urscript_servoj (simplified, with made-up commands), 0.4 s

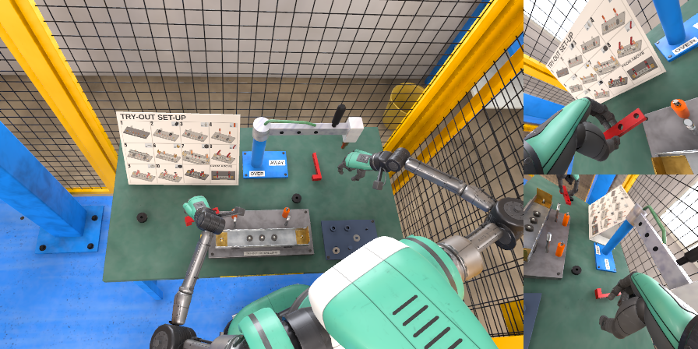R joints 62 92 -77 116 92 -39 -14, 411 -331 168, 0 0 -100, 82 57 0, 19, tips 15 23 124, 15 70 125, 7 44 74, -10 40 66, -21 39 60. L joints 28 41 -39 110 20 -78 37, 498 202 118, 1 15 -99, -100 5 0, 16, tips 15 -32 123, 23 -63 125, 6 -63 124, -11 -43 56, -22 -42 51. Torso joints 382. Base. Camera 54 286 1336, 37 -26 -89, -43 -90 8
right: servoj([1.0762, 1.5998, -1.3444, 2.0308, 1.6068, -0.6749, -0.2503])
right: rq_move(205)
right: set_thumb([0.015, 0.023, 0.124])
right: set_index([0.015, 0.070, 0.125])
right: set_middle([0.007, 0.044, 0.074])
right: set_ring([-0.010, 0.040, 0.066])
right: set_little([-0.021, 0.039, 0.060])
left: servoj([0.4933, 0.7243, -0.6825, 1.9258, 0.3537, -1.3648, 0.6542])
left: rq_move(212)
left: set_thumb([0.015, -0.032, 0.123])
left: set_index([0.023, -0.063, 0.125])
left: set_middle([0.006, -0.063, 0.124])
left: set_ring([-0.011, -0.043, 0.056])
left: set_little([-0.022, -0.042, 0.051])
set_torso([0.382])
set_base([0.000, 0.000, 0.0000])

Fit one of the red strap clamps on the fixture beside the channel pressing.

right: servoj([1.0766, 1.6012, -1.3442, 2.0323, 1.6070, -0.6750, -0.2500])
right: rq_move(203)
right: set_little([-0.021, 0.039, 0.059])
left: servoj([0.5328, 0.4500, -0.7732, 1.9869, 0.0370, -1.8856, 1.1551])
left: rq_move(252)
left: set_thumb([0.018, -0.059, 0.112])
left: set_index([0.021, -0.048, 0.120])
left: set_middle([0.005, -0.051, 0.119])
left: set_ring([-0.010, -0.043, 0.056])
left: set_little([-0.021, -0.042, 0.051])
set_base([0.000, 0.000, 0.0001])
